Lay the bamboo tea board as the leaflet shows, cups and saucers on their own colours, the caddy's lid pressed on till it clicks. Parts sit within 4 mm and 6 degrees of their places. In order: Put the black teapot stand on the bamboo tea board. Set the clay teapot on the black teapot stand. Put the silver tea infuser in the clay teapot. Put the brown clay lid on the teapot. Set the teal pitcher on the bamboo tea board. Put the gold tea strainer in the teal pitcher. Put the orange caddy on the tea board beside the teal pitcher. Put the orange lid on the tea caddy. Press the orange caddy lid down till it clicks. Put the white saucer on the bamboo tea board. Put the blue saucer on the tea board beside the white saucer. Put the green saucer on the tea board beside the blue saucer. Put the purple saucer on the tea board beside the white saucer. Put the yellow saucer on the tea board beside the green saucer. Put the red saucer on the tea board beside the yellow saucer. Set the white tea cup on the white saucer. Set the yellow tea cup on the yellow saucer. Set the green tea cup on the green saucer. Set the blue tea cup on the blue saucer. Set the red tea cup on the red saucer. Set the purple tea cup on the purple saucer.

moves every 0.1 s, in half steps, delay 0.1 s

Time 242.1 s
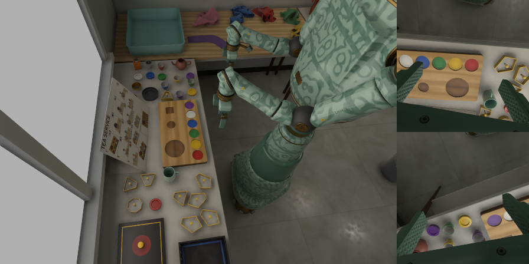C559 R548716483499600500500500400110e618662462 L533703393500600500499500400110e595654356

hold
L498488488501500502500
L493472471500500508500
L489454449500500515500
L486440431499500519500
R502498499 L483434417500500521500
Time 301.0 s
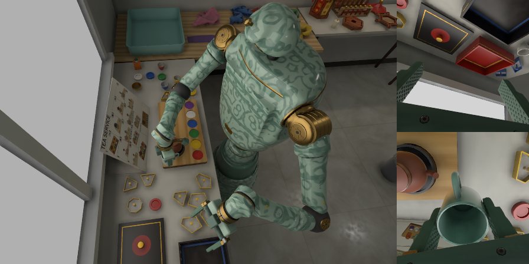C559 R474743362500600499544500410057e485706433 L510714276443577470547500412110e608701287

R497462563502462498500e452466564
R497468565502462498500e461470563
R497480565500462498500e468474567
R499490565500462498500e478482567
R499496565500462498500
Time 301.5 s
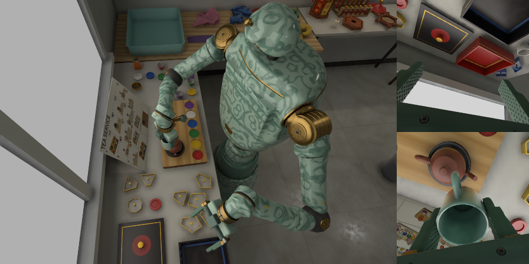C559 R473735377500600500569500428057e477700447 L510714276443577470547500412110e608701287

R499498565502462500500
R497500565502462500500
R497502565500462500500
R497510565500462500500e525514560
R497522565502464500500
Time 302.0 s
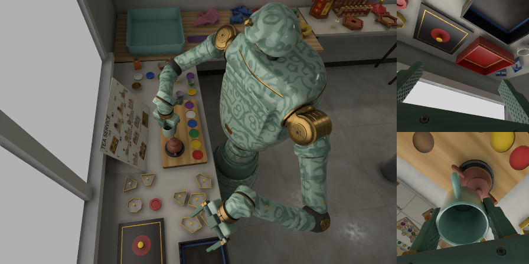C559 R473735394500600500590500456057e477699464 L510714276443577470547500412110e608701287

R497540563502464500500
R497554563500462500500
R499562565500462500500
R497564565502462502500e565532552
R497566563502464502500e564526548
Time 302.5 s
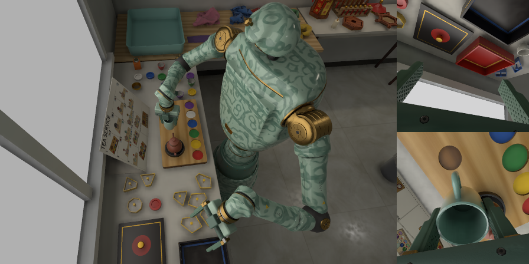C559 R472746411501600500599499489057e489707479 L510714276443577470547500412110e608701287

R498564561500464500500e556516546
R498552551500470500500
R499540536500478502500
R500522518500488502500
R501506506
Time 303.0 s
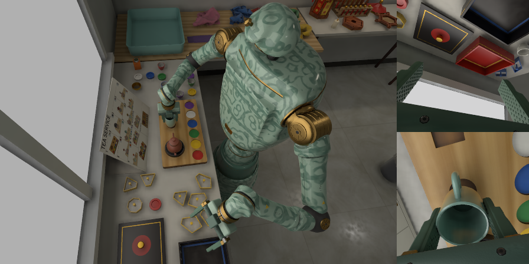C559 R471761424500600500599500517057e502710490 L510714276443577470547500412110e608701287

hold
hold
R500506498
R502514498502498500500
R502516498
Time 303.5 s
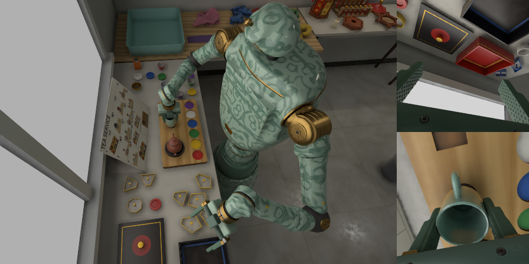C559 R471763425500600500598500519057e503711491 L510714276443577470547500412110e608701287

R502514500
R502512500
R502508500
hold
hold
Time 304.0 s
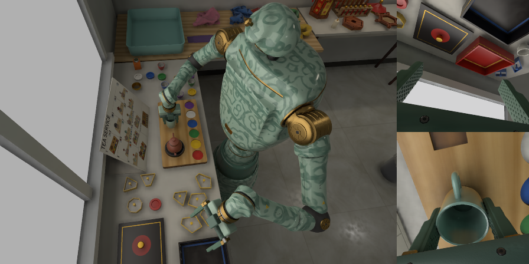C559 R472767425500600501598500520057e504712490 L510714276443577470547500412110e608701287

R500498500
hold
hold
hold
R500500500500500500511
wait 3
R502490500
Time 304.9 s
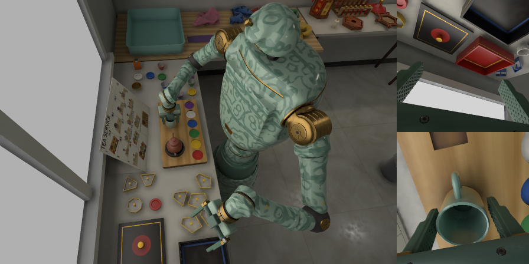C559 R472767425500600501598500519068e504712489 L510714276443577470547500412110e608701287

R502466500
R497442504
R490432510
R480440529498502498500
R460464557498506498500e492462541
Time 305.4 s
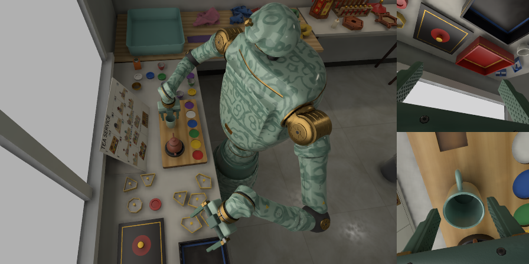C559 R470755426500600500598500519068e498705494 L510714276443577470547500412110e608701287

R441490578500508500505e507466546
R435508589500510500500e514470542
R432516592500510500500e515476536
R432522592502510500500e513482527
R432526592502510502500e509488518
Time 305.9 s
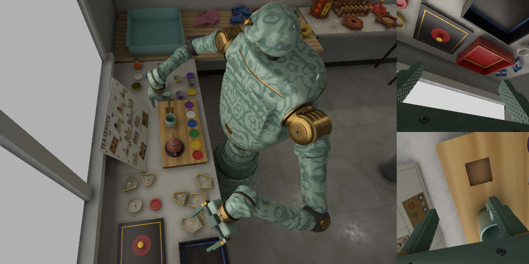C559 R455754448501600500599499511073e501698504 L510714276443577470547500412110e608701287

R435530591502510502500e506494509
R435532589500508500500
R435532587500508500500
R443532578502508502500
R457528561502506502500
